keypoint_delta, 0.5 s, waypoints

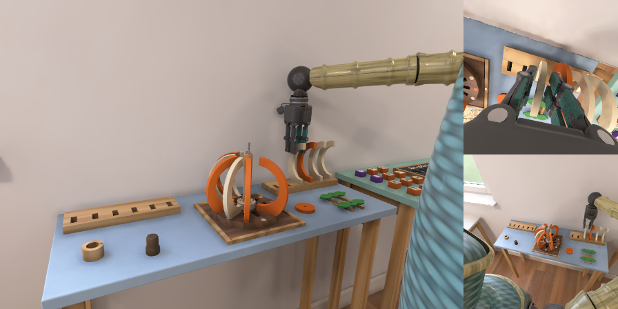R 230 206 969, 1 100 -1, 89 0 46, 28. Camera 348, 1 24 97, 100 -3 0

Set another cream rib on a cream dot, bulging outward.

R501500500524501513475501488
